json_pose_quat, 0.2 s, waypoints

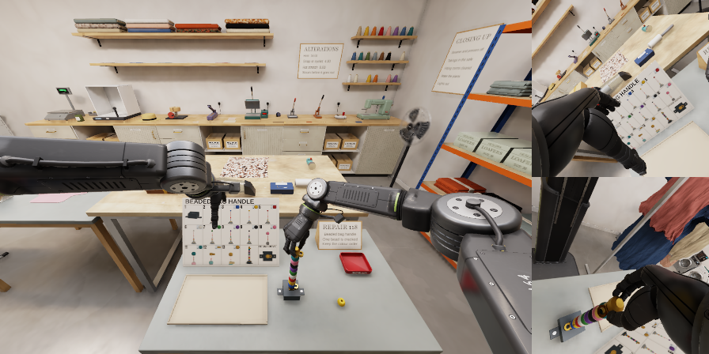R 509 -105 253, 0 0 -100, -58 82 0, 22, tips 13 22 104, 21 56 105, 6 56 106, -9 36 47, -18 35 42. L 502 114 424, 0 0 -100, -100 0 0, 81, tips 13 10 103, 18 -89 104, 3 -90 105, -11 -90 102, -24 -88 86. Base. Camera 146 -1 735, 86 -2 -51, -2 -100 0
{"right": {"position": [0.509, -0.105, 0.253], "rotation": [0.001, 0.302, -0.953, 0.001], "gripper": 0.022, "thumb": [0.013, 0.022, 0.104], "index": [0.021, 0.056, 0.105], "middle": [0.006, 0.056, 0.106], "ring": [-0.009, 0.036, 0.047], "little": [-0.018, 0.035, 0.042]}, "left": {"position": [0.502, 0.114, 0.424], "rotation": [0.001, 0.707, -0.707, -0.001], "gripper": 0.081, "thumb": [0.013, 0.010, 0.103], "index": [0.018, -0.089, 0.104], "middle": [0.003, -0.090, 0.105], "ring": [-0.011, -0.090, 0.102], "little": [-0.024, -0.088, 0.086]}, "base": [0.000, 0.000, 0.000]}

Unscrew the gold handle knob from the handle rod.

{"right": {"position": [0.509, -0.106, 0.254], "rotation": [0.002, 0.015, -1.000, 0.001], "gripper": 0.025, "thumb": [0.013, 0.021, 0.104], "index": [0.021, 0.059, 0.105], "middle": [0.006, 0.058, 0.105], "ring": [-0.009, 0.036, 0.046], "little": [-0.018, 0.034, 0.043]}, "left": {"position": [0.502, 0.113, 0.424], "rotation": [0.001, 0.708, -0.706, -0.001]}}
